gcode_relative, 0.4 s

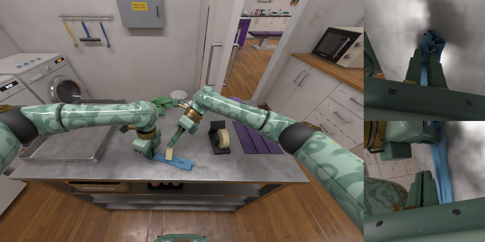R 431 41 87, -47 60 -65, 72 -16 -67, 2. L 421 130 17, -13 5 -99, 92 -36 -14, 11. Base. Head 0 45. Camera 163 0 477, 71 0 -71, 0 -100 0

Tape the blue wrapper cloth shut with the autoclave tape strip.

T1 G91 G1 X-2.2 Y1.8 Z-1.7 A0.2 B0.5 C-0.5 S2.7
